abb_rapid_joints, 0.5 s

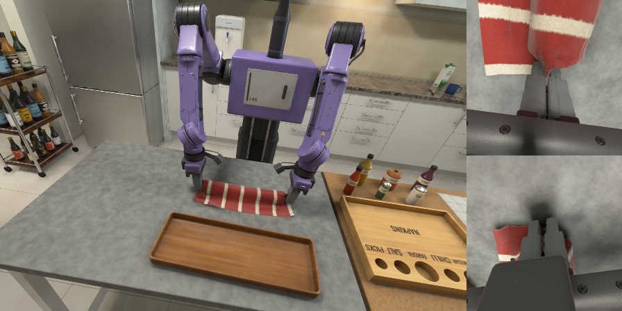R joints 136 6 6 114 3 -26 99, 448 -208 23, 0 11 -99, -100 -2 0, 8. L joints 137 -13 9 112 30 -27 92, 442 126 22, 0 -11 -99, -100 -2 0, 6. Torso joints 783. Base. Camera 1047 -55 584, -82 -5 -56, -13 99 10
T_ROB_R: MoveAbsJ [136.0,5.6,5.5,113.6,2.6,-26.5,99.5], vmax, fine, tool0;
T_ROB_R: g_MoveTo 7.6;
T_ROB_L: MoveAbsJ [137.1,-13.1,9.2,112.1,29.9,-27.4,92.5], vmax, fine, tool0;
T_ROB_L: g_MoveTo 6.1;
Set_torso [782.7];
Set_base [0.0,0.0,0.0];

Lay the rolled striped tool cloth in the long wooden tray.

T_ROB_R: MoveAbsJ [141.3,5.3,5.9,106.9,7.1,-39.2,103.3], vmax, fine, tool0;
T_ROB_R: g_MoveTo 7.1;
T_ROB_L: MoveAbsJ [141.6,-13.5,7.1,104.2,30.9,-40.9,98.1], vmax, fine, tool0;
T_ROB_L: g_MoveTo 1.9;
